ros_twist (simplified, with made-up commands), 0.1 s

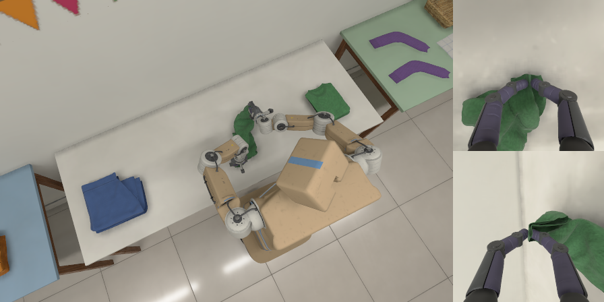R 589 -73 170, 81 -8 -58, -57 6 -82, 0, tips 0 -7 147, 0 8 148. L 350 111 15, 1 0 -100, 16 99 0, 3, tips 0 12 144, 0 -8 144. Base. Camera -28 331 1512, 30 -12 -94, -43 -90 -2

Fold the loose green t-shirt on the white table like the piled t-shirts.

right_twist: {linear: {x: 0.000, y: 0.000, z: 0.000}, angular: {x: 0.00, y: 0.00, z: 0.00}}
right_gripper: {position: 0.000}
right_thumb: {thumb_x: 0.000, thumb_y: 0.000, thumb_z: 0.000}
right_index: {index_x: 0.000, index_y: 0.000, index_z: 0.000}
left_twist: {linear: {x: 0.002, y: -0.001, z: 0.006}, angular: {x: 0.00, y: 0.00, z: 0.00}}
left_gripper: {position: 0.000}
left_thumb: {thumb_x: 0.000, thumb_y: -0.103, thumb_z: -0.049}
left_index: {index_x: 0.000, index_y: 0.136, index_z: -0.081}
cmd_vel: {linear: {x: 0.000, y: 0.000}, angular: {z: 0.00}}
